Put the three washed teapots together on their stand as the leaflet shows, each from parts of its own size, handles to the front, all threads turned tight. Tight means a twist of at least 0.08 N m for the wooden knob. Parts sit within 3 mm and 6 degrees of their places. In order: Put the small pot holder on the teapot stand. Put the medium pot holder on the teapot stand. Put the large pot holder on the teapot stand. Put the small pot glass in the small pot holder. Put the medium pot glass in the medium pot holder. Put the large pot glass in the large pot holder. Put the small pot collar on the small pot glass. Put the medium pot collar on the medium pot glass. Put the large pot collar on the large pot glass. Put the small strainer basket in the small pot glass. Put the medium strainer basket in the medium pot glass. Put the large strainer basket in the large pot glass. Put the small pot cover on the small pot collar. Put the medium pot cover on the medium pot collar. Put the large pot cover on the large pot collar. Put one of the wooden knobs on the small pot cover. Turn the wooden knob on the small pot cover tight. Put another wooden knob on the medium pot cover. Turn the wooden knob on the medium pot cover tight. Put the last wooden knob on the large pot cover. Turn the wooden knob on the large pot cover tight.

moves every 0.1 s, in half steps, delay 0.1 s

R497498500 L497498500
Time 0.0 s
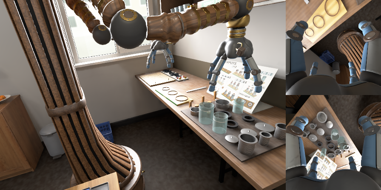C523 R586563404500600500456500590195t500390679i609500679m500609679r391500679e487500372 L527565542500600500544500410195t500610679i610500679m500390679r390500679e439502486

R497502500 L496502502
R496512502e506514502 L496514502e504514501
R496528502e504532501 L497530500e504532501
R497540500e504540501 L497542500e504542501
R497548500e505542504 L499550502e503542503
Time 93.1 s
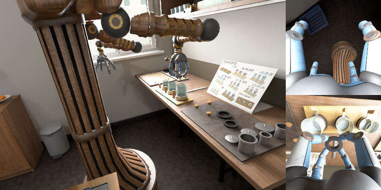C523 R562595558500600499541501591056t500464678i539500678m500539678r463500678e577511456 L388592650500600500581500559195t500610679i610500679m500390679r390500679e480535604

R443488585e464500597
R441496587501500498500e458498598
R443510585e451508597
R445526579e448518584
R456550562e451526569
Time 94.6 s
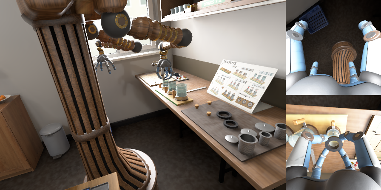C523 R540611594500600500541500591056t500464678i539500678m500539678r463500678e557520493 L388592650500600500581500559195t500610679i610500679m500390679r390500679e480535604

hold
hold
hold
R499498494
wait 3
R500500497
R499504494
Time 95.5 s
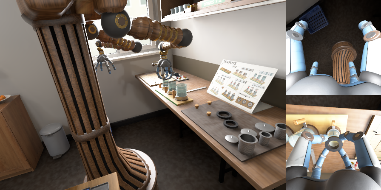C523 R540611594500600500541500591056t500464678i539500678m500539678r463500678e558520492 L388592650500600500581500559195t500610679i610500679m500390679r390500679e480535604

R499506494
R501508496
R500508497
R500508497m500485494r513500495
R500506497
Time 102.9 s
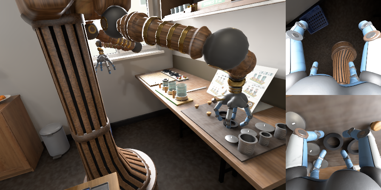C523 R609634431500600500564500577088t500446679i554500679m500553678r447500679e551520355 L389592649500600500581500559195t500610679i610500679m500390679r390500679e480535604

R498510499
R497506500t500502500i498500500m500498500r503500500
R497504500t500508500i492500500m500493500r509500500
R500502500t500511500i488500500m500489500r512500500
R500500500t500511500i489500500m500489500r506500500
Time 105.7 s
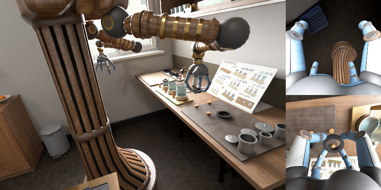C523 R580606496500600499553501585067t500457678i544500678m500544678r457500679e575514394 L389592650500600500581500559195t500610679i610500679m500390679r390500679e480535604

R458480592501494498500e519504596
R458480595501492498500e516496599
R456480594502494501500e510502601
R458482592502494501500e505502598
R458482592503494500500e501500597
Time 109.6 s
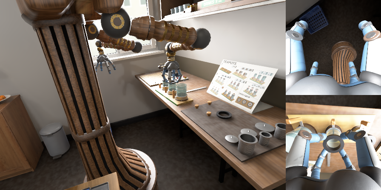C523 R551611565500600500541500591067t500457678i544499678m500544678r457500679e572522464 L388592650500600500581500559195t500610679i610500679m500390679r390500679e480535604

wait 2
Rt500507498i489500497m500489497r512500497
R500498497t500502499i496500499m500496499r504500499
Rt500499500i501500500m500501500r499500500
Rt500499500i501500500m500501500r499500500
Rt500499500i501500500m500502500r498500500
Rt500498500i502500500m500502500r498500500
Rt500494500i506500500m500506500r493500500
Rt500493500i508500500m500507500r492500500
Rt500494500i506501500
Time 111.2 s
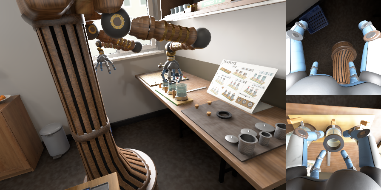C523 R551609564500600500541500591091t500444679i556500679m500555679r445500679e573520464 L389592650500600500581500559195t500610679i610500679m500390679r390500679e480535604

R537456430
R547472415500504500500e524486418
R550488409499504502500e519490414
R550500409499504502500e513498412
R548506410499506502500e508504415
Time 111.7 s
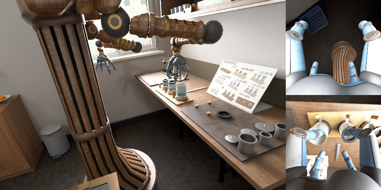C523 R561599546500600500543500590099t500441679i559500679m500560679r441500679e579514444 L389592650500600500581500559195t500610679i610500679m500390679r390500679e480534604

R548508410499506502500e504504417
R550510409500506500500e500500415
R550510409498506499500e496500417
R550512409e493500421
R548512410499504502500e490498421
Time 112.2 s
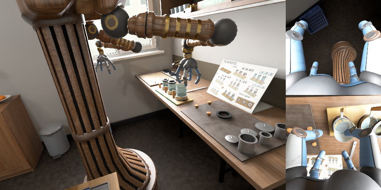C523 R575601521500600500548500588099t500441679i559500679m500560679r441500679e580514418 L388592650500600500581500559195t500610679i610500679m500390679r390500679e480535604

R548512410500506500500e487498422
R548512410500506500500e484496425
R548512410500506500500
R548510410498506499500
R548512410498506499500e479498441
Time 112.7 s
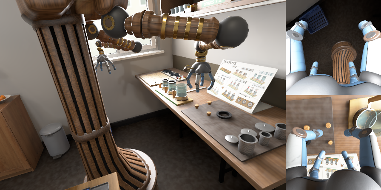C523 R589605496500600501552499585099t500441679i559500679m500560679r441500679e575513394 L389592650500600500581500559195t500610679i610500679m500390679r390500679e480535604

R548516410500506500500e478496442
R547520412500506500500e475502446
R547526415498506499500e476508454
R545534418498504499500e476510460
R541546422500504500500e477518465
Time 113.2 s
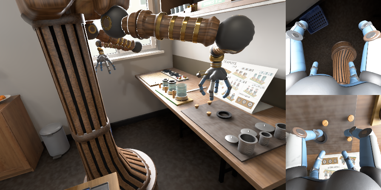C523 R603611472500600500557500582099t500441679i559500679m500560679r441500679e568514377 L389591650500600500581500559195t500610679i610500679m500390679r390500679e480534604

R536556431500504500500e479526475
R524562452e486532491
R512558476498502499500e493532505
R504542493e500524513
R498526499
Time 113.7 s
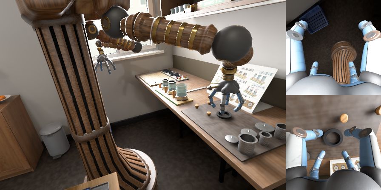C523 R611626456499600500559500581100t500441679i559500679m500560679r441500679e563521371 L389591649500600500581500559195t500610679i610500679m500390679r390500679e480535604

R497514500
R497508500
hold
R498500499
hold
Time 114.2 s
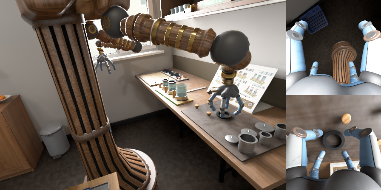C523 R612631456500600500559500580100t500441679i559500679m500560679r441500679e563523372 L389592649500600500581500559195t500610679i610500679m500390679r390500679e480535604

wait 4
R496498502
hold
hold
hold
R499508502
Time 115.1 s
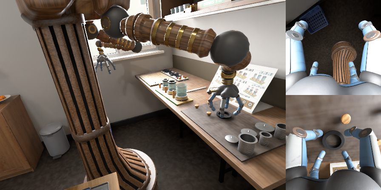C523 R611631456500600500559500580100t500441679i559500679m500560679r441500679e563523372 L389592649500600500581500559195t500610679i610500679m500390679r390500679e480535604

R499518502
R498520499
R498514499501500498500
R498510499
R498506499t500503500i497500500m500497500r504500500
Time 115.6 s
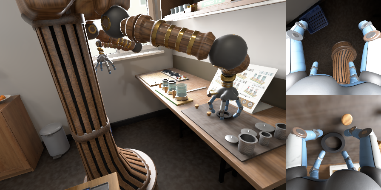C523 R611636457500600500559500580100t500441679i559500679m500560679r441500679e562526373 L389592650500600500581500559195t500610679i610500679m500390679r390500679e480535604

R498504499t500508500i491500500m500492500r509500500
R497502500t500512500i488500500m500488500r513500500
R497500500t500510500i490500500m500489500r506500500
Rt500505500i499500500m500495500
Rt500503499i495500498m500497499r507500498
Rt500506498i489500497m500491497r513500496
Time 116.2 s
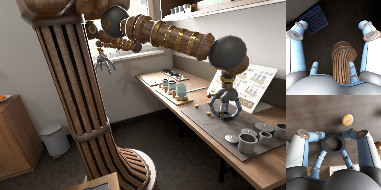C523 R611637456500600500559500580081t500450679i551500679m500551679r450500679e562527373 L389592649500600500581500559195t500610679i610500679m500390679r390500679e480534604

Rt500510496i483500495m500485495r518500494
Rt500511496m500485495
R497494500
R492472509t500510497e509484505
R484448523e513472506
R470440545500496500500e518474515
R456442565500494500500e524480530
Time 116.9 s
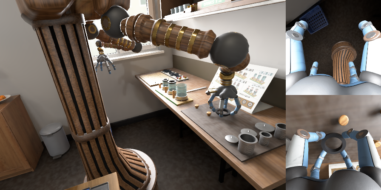C523 R610631459500600500559500580080t500451679i550500679m500550678r451500679e563523373 L389591649500600500581500559195t500610679i610500679m500390679r390500679e480534604

R449448577500494500500e527484540
R448452579500494500500e529484547
R447456580499492502500
R447458580499492502500
R447460580502492501500
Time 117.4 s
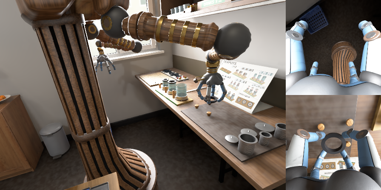C523 R597617480501600500554500584080t500451679i550500679m500550678r451500679e570518383 L389592650500600500581500559195t500610679i610500679m500390679r390500679e480535604

R445462582502492501500e526492566
R445462582500492500500e527488571
R447462580500492500500e524492574
R445462582502492501500e520496579
R445464582500492500500e518496582
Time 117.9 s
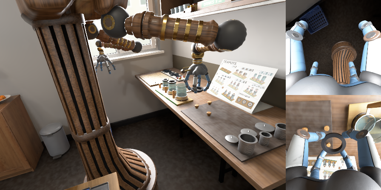C523 R582607503501600500548500588080t500451679i550500679m500550678r451500679e577516400 L389592650500600500581500559195t500610679i610500679m500390679r390500679e480535604

R445468582500494500500e515494585
R444474581502494501500e511496587
R448482579502494501500e506502583
R454494568e502508577
R470510543500498500500e498514550
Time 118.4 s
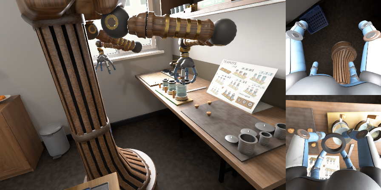C523 R567599526500600500542500591080t500451679i550500679m500550678r451500679e580514424 L388592650500600500581500559195t500610679i610500679m500390679r390500679e480535604

R487522515e496516520
R497520500e497512503
R501512496503500500500
R500506497
hold
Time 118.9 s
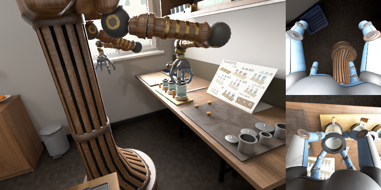C523 R563603532500600500542500591080t500451679i550500679m500550678r451500679e580517430 L389592650500600500581500559195t500610679i610500679m500390679r390500679e480535604

R498500499
hold
hold
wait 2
Ri484499495r516500496
R499498494
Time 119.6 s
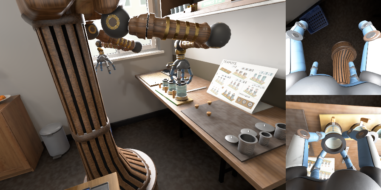C523 R563604532500600500542500591080t500451679i550500679m500550678r451500679e580517430 L388592650500600500581500559195t500610679i610500679m500390679r390500679e480535604

hold
R501500496
hold
hold
hold
R497502497
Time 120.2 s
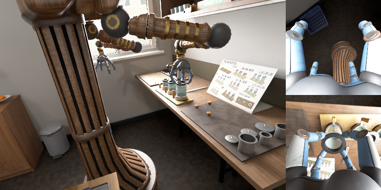C523 R563604532500600500542500591080t500451679i550500679m500550678r451500679e580518430 L388592650500600500581500559195t500610679i610500679m500390679r390500679e480535604

R497506497
R498508499
R500508497
R500506497
R500506497
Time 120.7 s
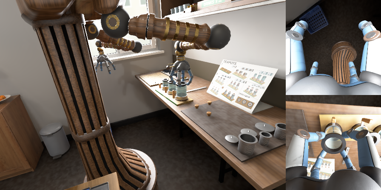C523 R563606532500600500542500591080t500451679i550500679m500550678r451500679e579519430 L388592650500600500581500559195t500610679i610500679m500390679r390500679e480535604

R500506497
R500506497
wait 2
Rt500507498i488499497m500489497r512500497
Rt500503499i496500499m500496499r504500499
Rt500499500i501500500m500501500r499500500
Rt500499500i501500500m500501500r499500500
Rt500498500i502500500m500502500r498500500
Rt500498500i502500500m500502500r498500500
Rt500495500i505500500m500505500r494500500
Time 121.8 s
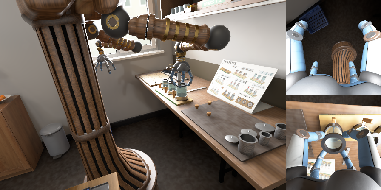C523 R563608532500600500542500591085t500448679i552500679m500553679r448500679e579520430 L388592650500600500581500559195t500610679i610500679m500390679r390500679e480535604

Rt500493500i507500500m500507500r492500500
Rt500494500m500505500
hold
Rm500501500
R501482493t500506500i493500500m500494500r507500499
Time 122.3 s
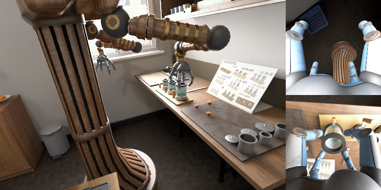C523 R563608532500600500542500591099t500441679i559500679m500559679r440500679e579520430 L388592650500600500581500559195t500610679i610500679m500390679r390500679e480535604

R504456485t500512500i488500500m500489500r513500499
R515450460t500512500i488500500m500488500r513500500e508466462
R530466426t500512500i488500500m500488500r512500500
R541482404t500501500i498500500m500499500r501500500
R543496398t500504499i493500498m500494498r506500498e489492403
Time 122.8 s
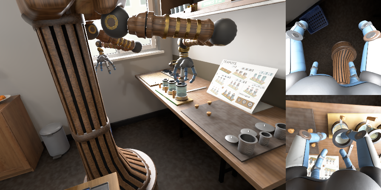C523 R568599520501600501542499591069t500456679i545500679m500545679r455500679e580514420 L388592650500600500581500559195t500610679i610500679m500390679r390500679e480535604

R543502398t500502500i497500500m500498500r503500500e486488408
R543504401t500504500i496500500m500496500r504500500e480492408
R543506401t500503501i498500501m500497501r503500501e476492413
R542508399t500501500i498500500m500499500r501500500e474488416
R542510399t500505498i492500497m500493498r508500498e470492420
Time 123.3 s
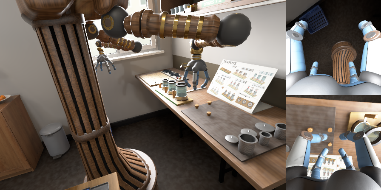C523 R580600492500600501541499591062t500460679i541500679m500541679r459500679e575511392 L389592650500600500581500559195t500610679i610500679m500390679r390500679e480534604

R543508401t500501500i498500500m500499500r502500500e467492426
R543508401t500499501i501500501m500500501r499500501e465492429
R542508402t500498501e464490434
R542510402e463492438
R542510402i501500500e462494443
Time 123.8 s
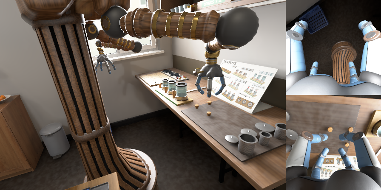C523 R593602465500600501541499591060t500460679i539500679m500540679r461500679e565509369 L389591649500600500581500559195t500610679i610500679m500390679r390500679e480535604

R542508402e462494448
R542506399e463490451
R540508401e466492459
R542508402e467494462
R542508402e468496466
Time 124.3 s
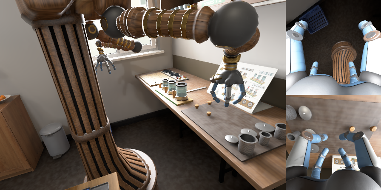C523 R605605437500600501541499591060t500460679i539500679m500540679r460500679e553506353 L389591649500600500581500559195t500610679i610500679m500390679r390500679e480535604

R542508402e472498471
R541510404e474502476
R539512403e477504481
R540516401e482504485
R541520404e488508490
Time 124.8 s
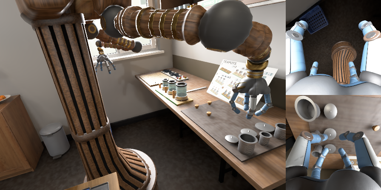C523 R617609410500600501541500591060t500460679i539500679m500540679r460500679e544506344 L389591649500600500581500559195t500610679i610500679m500390679r390500679e480534604

R537526414498500499500e491518495
R530534429e494524501
R520536451e499522504
R507532479e506516508
R500522497e506514508
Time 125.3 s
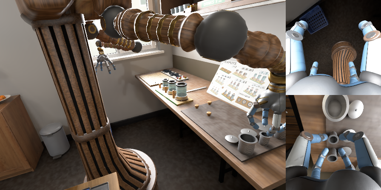C523 R626618390499600501541500591060t500460679i539500679m500540679r460500679e541510342 L389591649500600500581500559195t500610679i610500679m500390679r390500679e480535604

R496512502
R496504502
R497502500
hold
hold
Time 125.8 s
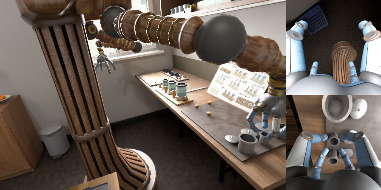C523 R626621390500600500541500591060t500460679i539500679m500540679r460500679e541513343 L389591649500600500581500559195t500610679i610500679m500390679r390500679e480535604

hold
hold
hold
R496496505
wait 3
R496506502
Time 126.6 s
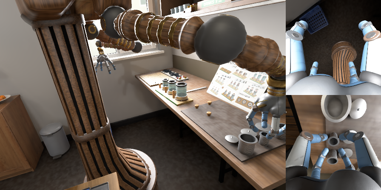C523 R626621391500600500541500591060t500460679i539500679m500540679r460500679e541513343 L389591649500600500581500559195t500610679i610500679m500390679r390500679e480535604

R496514502
R497516503
R499512502
R497508500
R497504500t500503500i497500500m500497500r503500500
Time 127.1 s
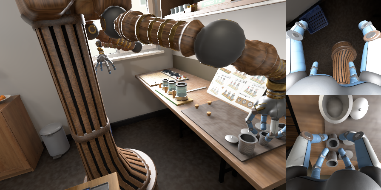C523 R626625391500600500541500591060t500460679i539500679m500540679r460500679e541515343 L389591649500600500581500559195t500610679i610500679m500390679r390500679e480535604

R499502502t500508500i491500500m500491500r509500500
R499500502t500512500i488500500m500488500r513500500
R497500500t500503500i498500499m500498499r502500499
Rt500504498i494500497m500493497r507500497
Rt500506497i491500496m500491496r510500496
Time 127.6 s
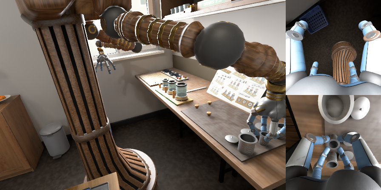C523 R626626391500600500541500591043t500469679i532500679m500532679r468500680e541516344 L389591649500600500581500559195t500610679i610500679m500390679r390500679e480535604

hold
Rt500505498r508500497
hold
R497492503
R496466505
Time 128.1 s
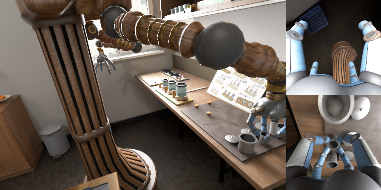C523 R626626391500600500541500591041t500470678i531500678m500531678r470500679e541516344 L389591649500600500581500559195t500610679i610500679m500390679r390500679e480535604

R494436511e505460494
R484418528
R472418552
R467430571
R464444584e523470513
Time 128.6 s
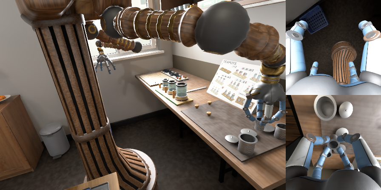C523 R622608400501600500541500591041t500470678i530500678m500531678r470499679e541506341 L389591649500600500581500559195t500610679i610500679m500390679r390500679e480535604

R459460593e527476520
R458470598e529486524
R458478598e533498530
R455484598e538504536
R455486598e541504542
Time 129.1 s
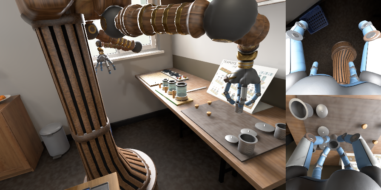C523 R611599426501600500542500591041t500470678i530500678m500531678r470499679e547501346 L389591649500600500581500559195t500610679i610500679m500390679r390500679e480535604

R457486599e543506546
R457486599e543506549
R457488599e547506557
R455488598e545506558
R455486598e544510563
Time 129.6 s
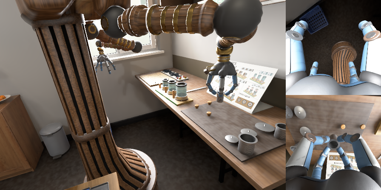C523 R599596454500600500542500591041t500470678i530500678m500531678r470499679e558501358 L389592649500600500581500559195t500610679i610500679m500390679r390500679e480535604

R457486599e547508572
R455488598e544508573
R455488598t500504498i492499497m501492497r509501496e541508576
R457488599e540506583
R457486596
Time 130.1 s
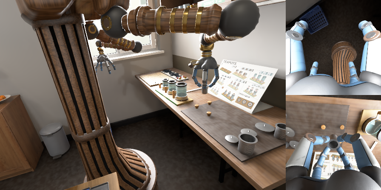C523 R587593482500600500542500591041t500470678i531500678m500530678r470500679e570503378 L389592650500600500581500559195t500610679i610500679m500390679r390500679e480535604

R457486596
R457488596e529510594
R457488596e526502597
R457488596e521506600
R457488599e516506599
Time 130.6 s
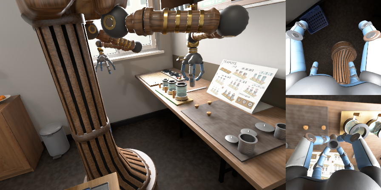C523 R576590509500600499542501591041t500469678i531499678m501530678r470500678e579504404 L389592650500600500581500559195t500610679i610500679m500390679r390500679e480535604

R455486598i491501496m499493497r508500496e511504603
R458486595e505502603
R458488595e500502604
R457488596e494504604
R457488596e490504600
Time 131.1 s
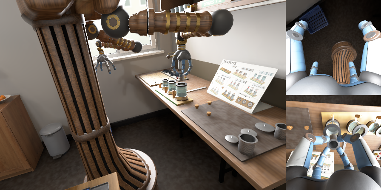C523 R564587537500600499541501591041t500470678i530500678m500530678r470500678e582505432 L388592650500600500581500559195t500610679i610500679m500390679r390500679e480535604

R458486595e484502601
R458486595e478502601
R456490594e474498600
R456494594e468502598
R458496595e461504600
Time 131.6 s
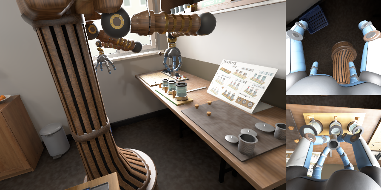C523 R552584565500600499541501591041t500470678i530500678m500530678r470499678e577504461 L388592650500600500581500559195t500610679i610500679m500390679r390500679e480535604

R458504595e455508598
R460516592e451512594
R465534580e450522583
R471548564e454528565
R482548537e468528539
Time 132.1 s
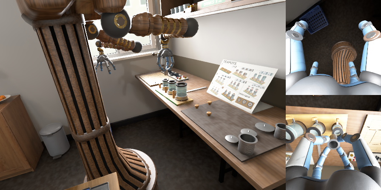C523 R541590591499600499541501591041t500470678i530500678m500530678r470499678e564507488 L388592650500600500581500559195t500610679i610500679m500390679r390500679e480535604

R495538512e484522516
R501524498
R501514496
R500506497
R500502497
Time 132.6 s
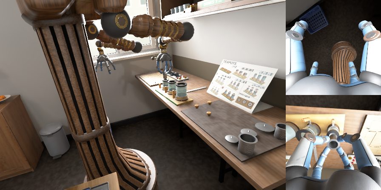C523 R540598594500600500541500591041t500470678i530500678m500530678r470499678e560511493 L389592650500600500581500559195t500610679i610500679m500390679r390500679e480535604

hold
Ri491499496m501493497r508499496
hold
hold
hold
